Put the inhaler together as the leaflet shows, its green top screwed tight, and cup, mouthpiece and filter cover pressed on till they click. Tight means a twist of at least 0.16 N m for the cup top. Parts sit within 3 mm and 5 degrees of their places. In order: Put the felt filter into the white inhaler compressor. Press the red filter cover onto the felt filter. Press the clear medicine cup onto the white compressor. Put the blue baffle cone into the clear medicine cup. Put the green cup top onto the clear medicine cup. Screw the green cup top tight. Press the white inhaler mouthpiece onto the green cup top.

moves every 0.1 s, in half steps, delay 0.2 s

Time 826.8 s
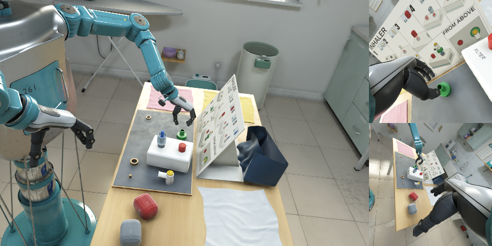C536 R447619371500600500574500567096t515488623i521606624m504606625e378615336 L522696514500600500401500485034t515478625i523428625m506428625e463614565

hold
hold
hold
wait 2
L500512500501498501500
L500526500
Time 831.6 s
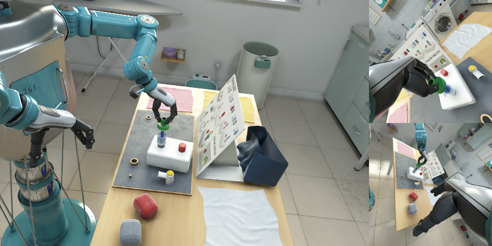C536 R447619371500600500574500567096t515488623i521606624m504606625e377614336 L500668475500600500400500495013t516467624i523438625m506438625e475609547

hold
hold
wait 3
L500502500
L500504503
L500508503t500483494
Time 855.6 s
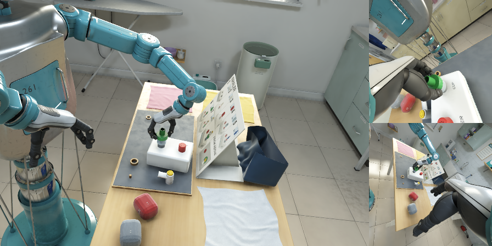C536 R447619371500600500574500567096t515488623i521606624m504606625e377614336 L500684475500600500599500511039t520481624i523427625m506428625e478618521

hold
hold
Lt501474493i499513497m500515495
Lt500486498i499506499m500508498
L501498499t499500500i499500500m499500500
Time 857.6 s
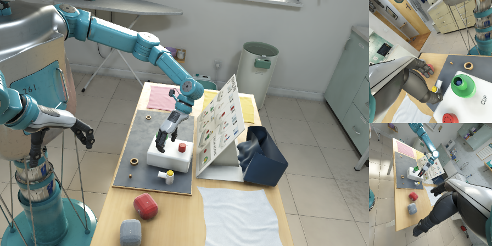C536 R447619371500600500574500567096t515488623i521606624m504606625e377614336 L507683456500600501546499589058t515490625i524417625m506417625e477619528

L514534457499438499500
L511532468500436500500e500498503
L508530476500436500500e503490506
L505526485499446499500e503490506
L502522493499462499500e501496504
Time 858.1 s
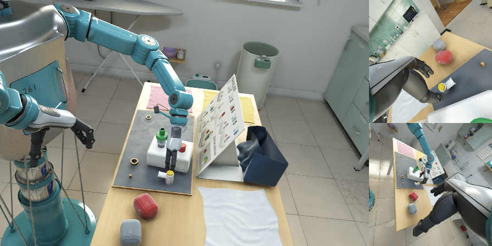C536 R447619371500600500574500567096t515488623i521606624m504606625e377614336 L511691445499600501490499599058t515490625i524417625m506417625e477620527

L500512497499478499500e500496503
hold
hold
hold
hold
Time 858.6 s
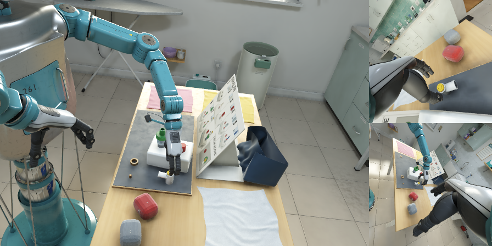C536 R447619371500600500574500567096t515488623i521606624m504606625e377614336 L511694444500600500471500596058t515490625i524417625m506417625e477620528

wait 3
L501514501t501495500i500505500m500505500
L501528504
L501538504t500495500i500505500m500505500
L500540503500498500500t500496500i500504500m500505500
L499540501t500496500
L500532500m500501500
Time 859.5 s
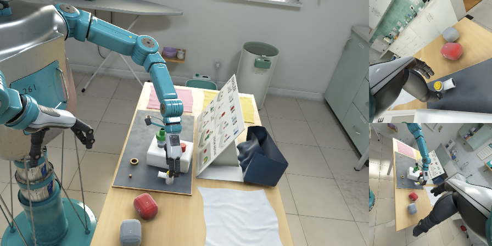C536 R447619371500600500574500567096t515488623i521606624m504606625e377614336 L511700445500600500471500596048t515485625i524422626m506422625e475624526

L500518500t501489498i500506499m500505499
Lt500499500i500502500m500501500
Li500499500m500499500
L500500500
hold
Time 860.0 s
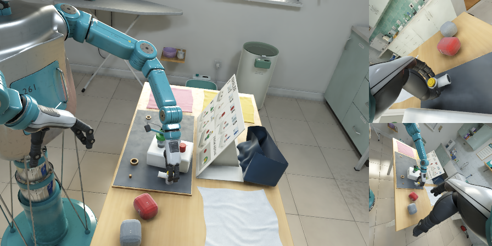C536 R447619371500600500574500567096t515488623i521606624m504606625e377614336 L511706445500600500471500596036t516478624i524427625m506427625e475627525

Lt500495500i500505500m500504500
Li500505500
Lt500495500i500505500m500504500
Lt500495500i500505500m500504500
Lt500496500i500505500m500504500
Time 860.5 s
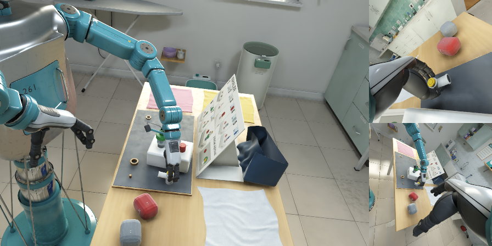C536 R447619371500600500574500567096t515488623i521606624m504606625e377614336 L511706445500600500471500596031t515476625i524431625m506429625e475627525

Lt500496500i500505500m500504500
Lt500498500i500505500m500504500
Lt500500499i500500499m500504500
Lt500498499i500502499m501500500
Lt500491498i499504499m500502499
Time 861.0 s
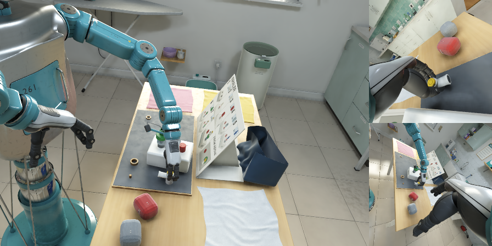C536 R447619371500600500574500567096t515488623i521606624m504606625e377614336 L511706445500600500471500596024t515474625i524435626m506434625e475627525

Lt501485497i499507499m500504498
Lt501485497i499507499m500505498
L500496500t501487497i499508498
L500490500m500506498
L500482500
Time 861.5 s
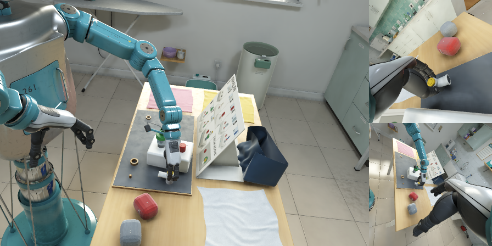C536 R447619371500600500574500567096t515488623i521606624m504606625e377614336 L511706445500600500471500596022t515471624i524435626m506434625e475626525

L501472501t502488497
L501464501500506500500
L500456500499514501500
L499450501501528501500
L500440506500544500500
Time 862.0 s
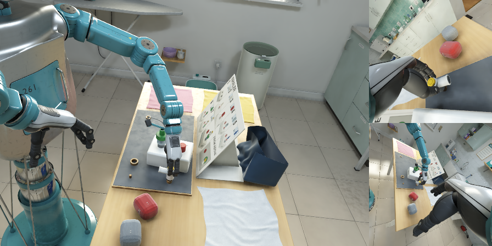C536 R447619371500600500574500567096t515488623i521606624m504606625e377614336 L511698445500600500475500597022t515472624i524435626m506434625e476623527

L497430508500556500500t502486496
L492424515499560501500t502484495i498509497m499507497e509474495
L491424522501562501500t502482495i498510497m499508497e509468492
L490426531501560501500e509470492
R500500500 L486434541501560501500e507472496
